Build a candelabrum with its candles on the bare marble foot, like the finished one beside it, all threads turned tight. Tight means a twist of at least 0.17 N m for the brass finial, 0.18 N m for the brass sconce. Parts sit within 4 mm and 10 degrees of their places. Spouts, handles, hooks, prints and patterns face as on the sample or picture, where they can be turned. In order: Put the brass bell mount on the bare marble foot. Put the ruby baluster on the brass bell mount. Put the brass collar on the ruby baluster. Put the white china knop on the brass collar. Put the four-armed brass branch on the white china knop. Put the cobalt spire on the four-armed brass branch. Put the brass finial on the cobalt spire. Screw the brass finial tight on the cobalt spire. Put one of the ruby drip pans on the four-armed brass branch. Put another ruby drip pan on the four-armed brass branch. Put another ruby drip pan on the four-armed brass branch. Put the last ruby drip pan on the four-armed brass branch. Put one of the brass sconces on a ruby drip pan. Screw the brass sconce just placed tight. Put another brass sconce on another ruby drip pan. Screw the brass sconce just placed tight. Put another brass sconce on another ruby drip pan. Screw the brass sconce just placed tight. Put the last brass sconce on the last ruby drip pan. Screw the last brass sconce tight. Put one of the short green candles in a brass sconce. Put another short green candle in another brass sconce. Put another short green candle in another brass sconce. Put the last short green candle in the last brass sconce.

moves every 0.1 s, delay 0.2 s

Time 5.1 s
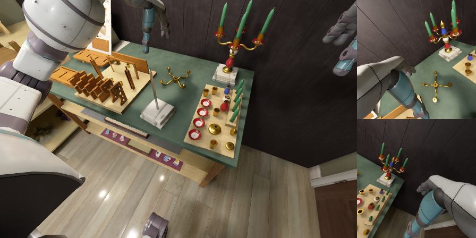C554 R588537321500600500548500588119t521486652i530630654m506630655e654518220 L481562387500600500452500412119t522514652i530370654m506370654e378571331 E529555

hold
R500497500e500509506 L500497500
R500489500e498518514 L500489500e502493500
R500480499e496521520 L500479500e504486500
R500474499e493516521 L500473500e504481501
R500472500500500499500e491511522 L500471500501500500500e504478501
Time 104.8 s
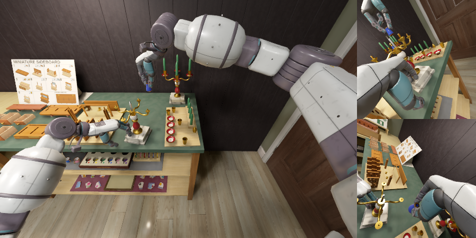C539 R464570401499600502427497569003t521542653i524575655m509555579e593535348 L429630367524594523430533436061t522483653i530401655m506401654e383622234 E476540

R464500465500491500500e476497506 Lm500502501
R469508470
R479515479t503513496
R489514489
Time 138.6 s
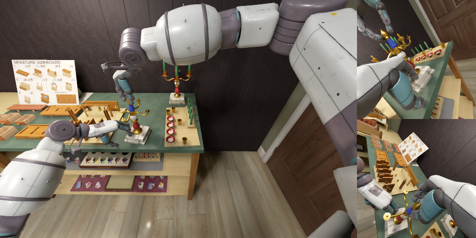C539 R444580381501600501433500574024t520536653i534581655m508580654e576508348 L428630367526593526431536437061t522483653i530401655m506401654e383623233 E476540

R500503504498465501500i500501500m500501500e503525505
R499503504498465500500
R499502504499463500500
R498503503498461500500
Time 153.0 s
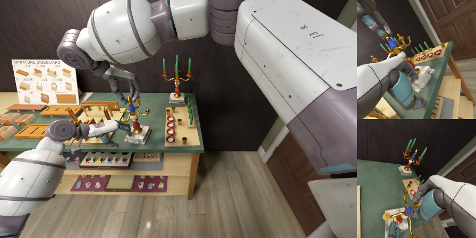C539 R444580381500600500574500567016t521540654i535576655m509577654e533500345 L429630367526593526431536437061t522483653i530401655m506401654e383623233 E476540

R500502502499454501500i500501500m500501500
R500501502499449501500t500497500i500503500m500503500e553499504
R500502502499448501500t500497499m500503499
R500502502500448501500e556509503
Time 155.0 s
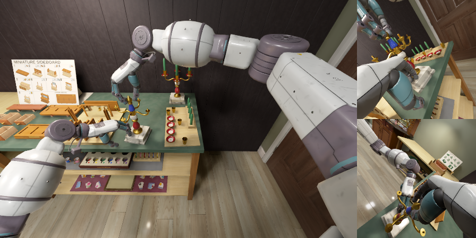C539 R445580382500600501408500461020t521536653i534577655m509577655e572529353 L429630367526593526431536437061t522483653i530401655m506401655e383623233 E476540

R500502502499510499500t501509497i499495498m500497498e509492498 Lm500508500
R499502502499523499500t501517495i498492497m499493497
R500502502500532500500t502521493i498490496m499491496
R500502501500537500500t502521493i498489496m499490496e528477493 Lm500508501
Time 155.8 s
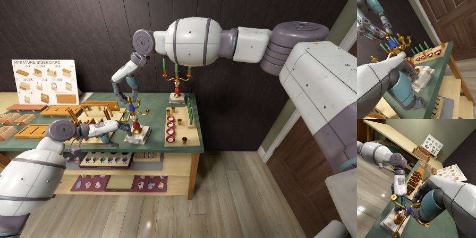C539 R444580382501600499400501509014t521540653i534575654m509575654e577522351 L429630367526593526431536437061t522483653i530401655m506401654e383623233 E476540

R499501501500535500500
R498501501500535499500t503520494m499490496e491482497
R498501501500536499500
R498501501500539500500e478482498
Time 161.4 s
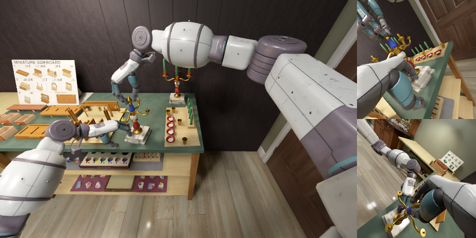C539 R444580382501600500405500470014t521540653i534575655m508575654e571530353 L429630367526593526431536437061t522483653i530401655m506401654e383623233 E476540

R498501501500537501500t502517495
R498501501500535501500i498492497e507466492
R499501501500534500500t502516495m500494497
R498501501500534500500
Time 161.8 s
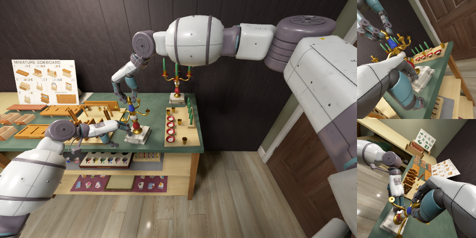C539 R444580382500600500402500521015t521539653i534574654m509575654e579519350 L429630367526593526431536437061t522483653i530401655m506401654e383623233 E476540

R498501502500535500500e490472494
R498501502500536500500t503517494m499493497
R498501502500537499500t503519494i498491497m499492497
R498501502500538499500e473482498
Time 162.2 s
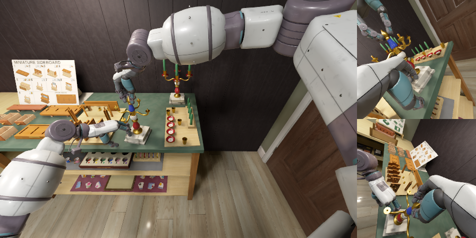C539 R444580381500600499423500564015t520540653i534574654m509576654e578507348 L429630367526593526431536437061t522483653i530401655m506401654e383623233 E476540

R498501502500539499500t504521494i498490497m500491497
R498501502500539499500t504521493m500491496e463484498
R498501502500538498500
R498501502500538498500e457489497
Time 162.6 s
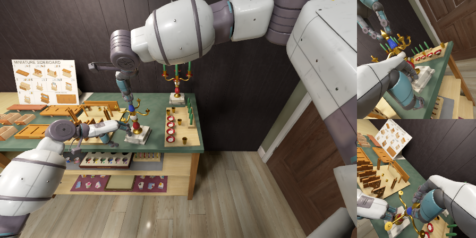C539 R444580381499600499466500594014t521540653i534574654m509576654e569500347 L429630367526593526431536437061t522483653i530401655m506401654e383623233 E476540

R498501502500538498500t503520494m499491497
R498501502500538498500e456494496
R498501502499538498500t503519494i498491497m499492497
R498502502499539499500t504518494e458501496
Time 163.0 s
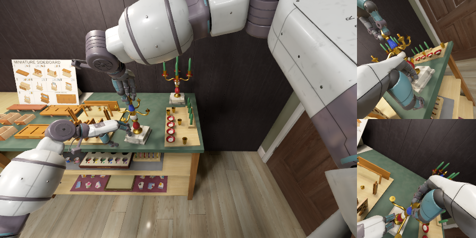C539 R444580381499600500511500599014t521540653i534574655m509575654e554496346 L429630367526593526431536437061t522483653i530401655m506401654e383623233 E476540

R498502502499536499500m500493497
R498501502499525498500t504517495i499492497
R498501502499514498500 Lm501508501
R499501502499508499500
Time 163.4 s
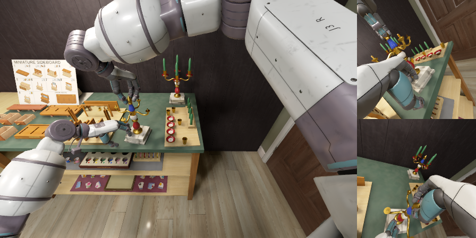C539 R444580382499600500559501581015t521540653i533574655m509575654e538496345 L429630367526593526431536437061t522483653i530401655m506401654e383623234 E476540

R499501501499507499500
R498502502499507499500
R498502502499506499500
R499501502499504500500
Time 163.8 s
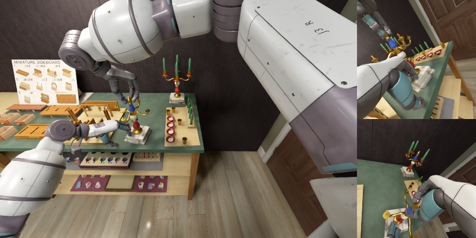C539 R444580381500600500572500570015t521540653i534574654m509575654e534498344 L428630367526593526431536437061t522483653i530401655m506401654e383623233 E476540

hold
Lm500508501
hold
hold
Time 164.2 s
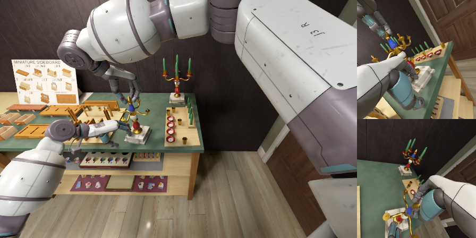C539 R444580382500600500575500566015t521540653i534574654m509575654e532499344 L429630367526593526431536437061t522483653i530401655m506401654e383623233 E476540

Rt502508498i499496499m500496499
R498502502t500499500i499500500m500499500
R498502501500493500500i500501500m500501500e504495499
R499502501500482500500
R499502501500469500500t500499500i500501500m500501500
R500503502500458500500t500498500m500501500e541495504
R500502502499451501500t500497500i500502500m500503500e550496504
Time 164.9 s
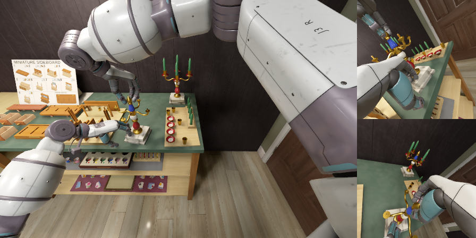C539 R444580381500600500571500571018t521538653i534576655m509577655e534497344 L429630367526593526431536437061t522483653i530401655m506401654e383623233 E476540

R500501502499448501500t500498500i500502499m500503499
R500501502500448501500e557508504
R501503502500448501500i500501500m500500499
R500502502499450501500m500500501e551515502
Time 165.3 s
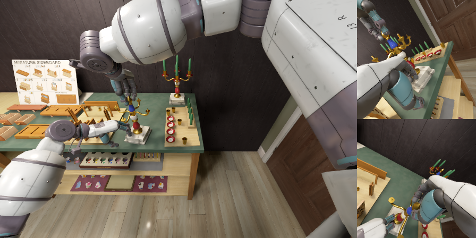C539 R444580381501600500510500600023t521536653i534578654m509580654e552496346 L429630368526593526431536437061t522483653i530401655m506401655e383623233 E476540

R500502503499454502500i500501501m500500501e541512500
R500501503499457502500e531509499
R500502503499461502500 Lm500508501
R500501503499464501500
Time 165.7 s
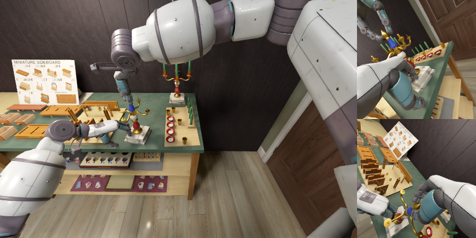C539 R444580381502600500444501583024t521536653i534580655m509581655e570501347 L428630367526593526431536437061t522483653i530401655m506401654e383623233 E476540

R500503504499466501500
R499502504498466501500
R499503504498466500500
R499502503498465500500
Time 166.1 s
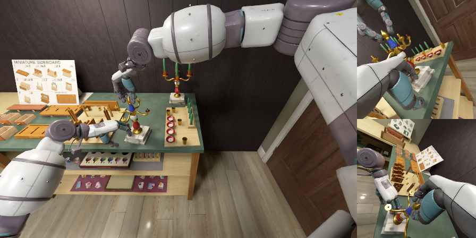C539 R444580381501600501410500544024t521536653i534580655m509581655e578508348 L429630367526593526431536437061t522483653i530401655m506401655e383623233 E476540

R499503503498463500500
R499503503498461500500i500498500m500499500
R499503503499463500500t500503500i500495500m500496500e473526508
R498503502499467500500t500504500i500494500m500495500
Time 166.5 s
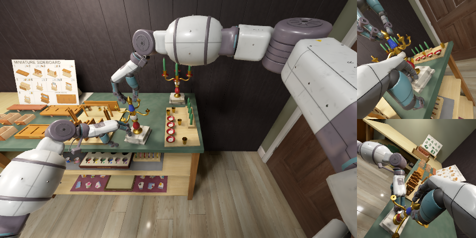C539 R444580381501600501400500503024t521536653i534580655m509581655e577522351 L429630367526593526431536437061t522483653i530401655m506401655e383623233 E476540

R498502501498477500500m500495500 Lm500508500
R499502501498489499500t500499500m500499500
Rt501512497i498493498m500495498
Rt503523492i498488495m499491495
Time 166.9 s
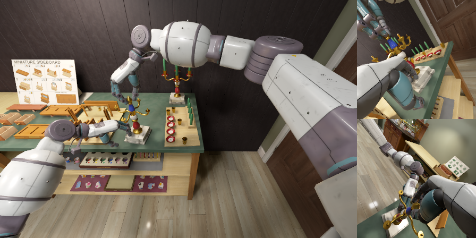C539 R444580382499600501412499453018t521537653i534576655m509576655e568531354 L429630367526593526431536437061t522483653i530401655m506401655e383623233 E476540

Rt503526491i497487495m499489495
R499502502t503523493i498489496m499491496
R499502502i498488496m500490496
R499503502500502500500 Lm501508501
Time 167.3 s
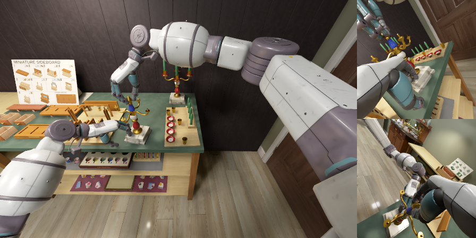C539 R444580381500600500413500451014t521540653i534574655m508575654e567531354 L429630367526593526431536437061t522483653i530401655m506401654e383623233 E476540

R499503502500509500500t502521493e508494499
R499503502500518500500t502520494i498489497m499491497
R499503501500527500500t502519494i497490497
R499503502500534500500t502518495m499492497e525479494
R499503502500537500500t502517495i498491497 Lm500508502
